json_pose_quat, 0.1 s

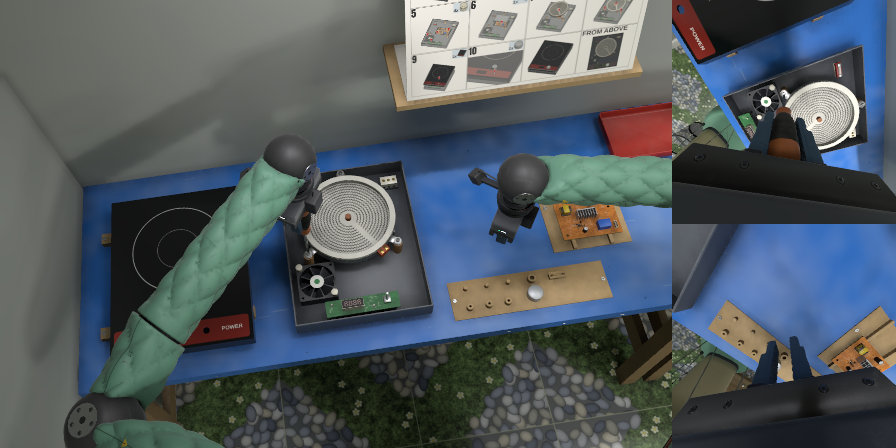R 655 -119 118, 0 0 -100, 75 -66 0, 17. L 754 266 207, 0 0 -100, 77 -64 0, 29. Base. Camera 105 317 1415, 46 -8 -89, -26 -96 -5
{"right": {"position": [0.655, -0.119, 0.118], "rotation": [0.001, 0.912, 0.410, -0.002], "gripper": 0.017}, "left": {"position": [0.754, 0.266, 0.207], "rotation": [0.001, -0.906, -0.424, -0.001], "gripper": 0.029}, "base": [0.000, 0.000, 0.000]}

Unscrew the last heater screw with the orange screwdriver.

{"right": {"position": [0.656, -0.119, 0.117]}, "left": {"position": [0.754, 0.267, 0.206], "rotation": [0.000, -0.981, -0.192, 0.000], "gripper": 0.000}}
